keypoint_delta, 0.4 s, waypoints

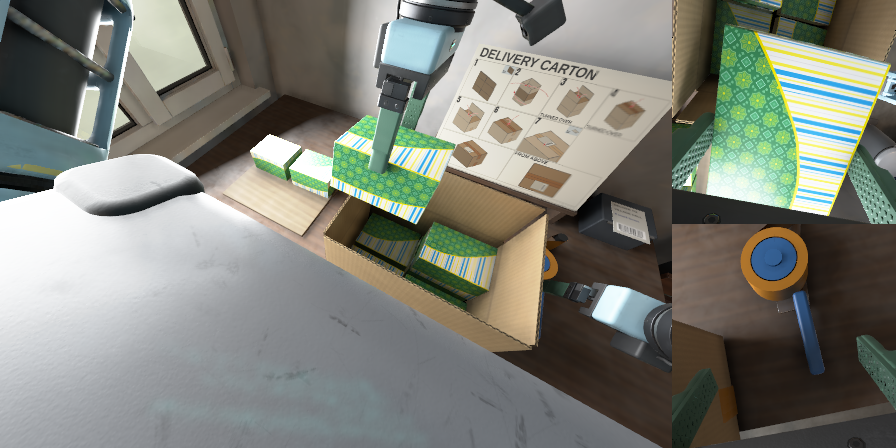R 404 372 83, 26 87 42, 85 0 -52, 110. L 78 191 250, -9 99 -13, -50 -16 -85, 100. Base. Head 31 57. Camera 574, 0 84 54, 100 0 0

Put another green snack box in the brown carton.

R500500500 L606511400500495498493501487 B500500500
